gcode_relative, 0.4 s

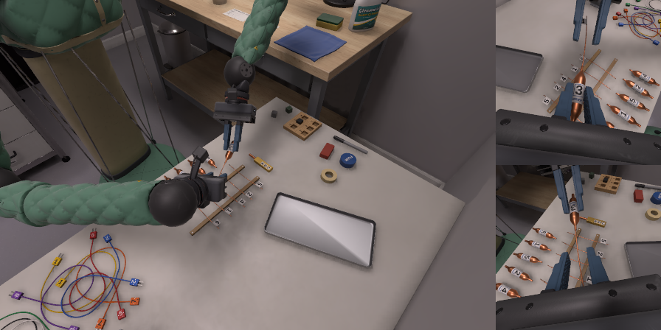R 732 -92 152, -23 75 -62, 91 40 14, 28. L 691 15 149, 34 -66 -67, -93 -34 -14, 18. Camera 1058 -369 717, -39 49 -78, 79 61 -2

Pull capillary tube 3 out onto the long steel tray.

T1 G91 G1 X-0.1 Y0.3 Z-0.5 A0.0 B0.1 C0.0 S0.0
T2 G91 G1 X0.0 Y-0.1 Z0.0 A0.0 B0.0 C0.0 S1.5
